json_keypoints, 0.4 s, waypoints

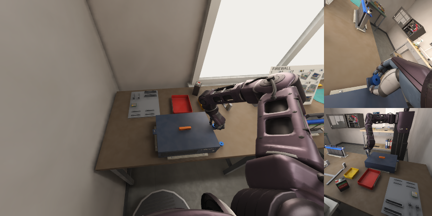R 417 -397 103, 0 0 -100, -73 -68 0, 28, tips 12 19 104, 20 60 106, 5 60 106, -8 34 56, -18 33 50. Base. Head -12 48. Camera 128 -20 656, 65 -14 -74, -21 -98 0
{"arm": {"points": [416.9, -396.5, 222.6, 434.8, -380.0, 102.6, 399.5, -413.1, 102.6], "thumb": [12.2, 18.8, 104.3], "index": [20.4, 59.9, 105.6], "middle": [5.2, 59.5, 105.7], "ring": [-8.2, 33.9, 55.7], "little": [-17.6, 33.0, 49.8]}, "base": [0.0, 0.0, 0.000], "head": [-0.211, 0.837]}

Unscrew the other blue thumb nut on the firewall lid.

{"arm": {"points": [417.2, -396.8, 223.0, 426.7, -387.7, 103.0, 407.8, -405.8, 103.0], "thumb": [13.2, 26.3, 103.6], "index": [19.8, 54.1, 105.1], "middle": [5.2, 52.9, 104.5], "ring": [-8.2, 33.9, 54.7], "little": [-17.4, 33.0, 50.0]}, "base": [0.1, -0.2, 0.000]}
